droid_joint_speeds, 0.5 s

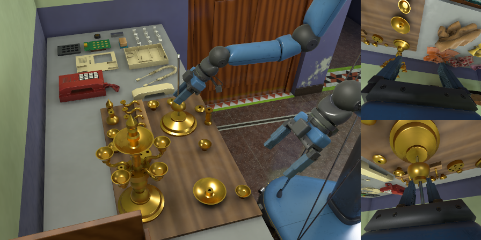R joints 5 12 77 -5 -49 8, 653 -281 148, 64 -13 -76, 19 98 0, 30. L joints 0 -5 125 0 -78 0, 527 216 293, 66 0 -75, 0 100 0, 94. Torso joints 818. Base. Camera 945 718 955, -22 -72 -66, -96 29 0

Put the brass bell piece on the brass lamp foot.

[0.00, 0.05, -0.32, -0.03, 0.27, 0.04, 1.00, 0.00, 0.00, 0.00, 0.00, 0.00, 0.00, 0.00, 0.000, 0.000, 0.000, 0.000]
